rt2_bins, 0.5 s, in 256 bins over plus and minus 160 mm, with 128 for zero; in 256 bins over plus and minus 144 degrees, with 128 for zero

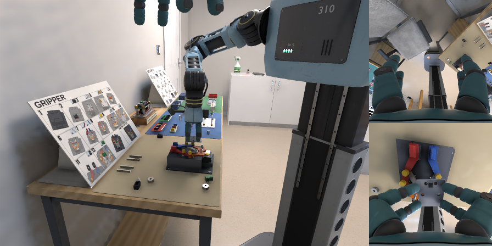R 309 -257 79, 1 -1 -100, -53 -85 0, 34, tips 19 -25 109, 19 26 110, -19 26 110, -19 -25 110. L 563 87 448, 0 0 -100, 0 -100 0, 112, tips 19 66 131, 19 -66 131, -19 -66 131, -19 66 131. Base. Camera 695 350 401, -47 -82 -33, -87 50 0

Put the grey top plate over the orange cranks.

0 122 146 120 128 128 124 211 128 128 128 128 128 128 128 127 127 128 128 128 128 128 128 128 128 128 0 128 128 128 128 128 128 128 128 128 128 128 128 128 128 128
